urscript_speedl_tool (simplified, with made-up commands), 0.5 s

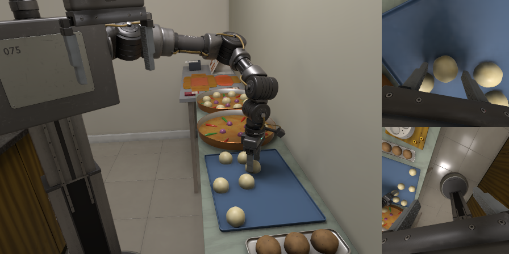R -130 91 436, 0 100 0, -81 0 -59, 110. L 197 542 803, 0 100 0, -50 0 -87, 70. Base. Camera 578, -3 43 90, 100 6 0

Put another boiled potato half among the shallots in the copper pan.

right: speedl(in_tool([0.000, 0.000, 0.000, 0.00, 0.00, 0.00]), a=5)
right: rq_move(0)
left: speedl(in_tool([-0.002, -0.001, 0.023, 0.00, -0.01, 0.00]), a=5)
left: rq_move(113)
set_base([0.000, 0.000, 0.000])
